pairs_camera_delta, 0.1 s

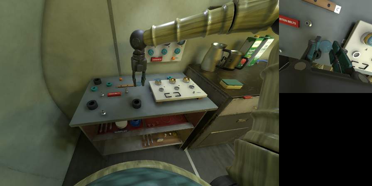R -4 -70 587, -1 77 64, 99 -8 11, 37. Base. Head -8 40. Camera 437, 0 -76 -64

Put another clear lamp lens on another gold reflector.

position x=+50 y=-16 z=+12 rotation rx=+0.0 ry=+0.3 rz=-0.3 grip=-3 | base forward=+0 left=+0 turn_left=+0.0
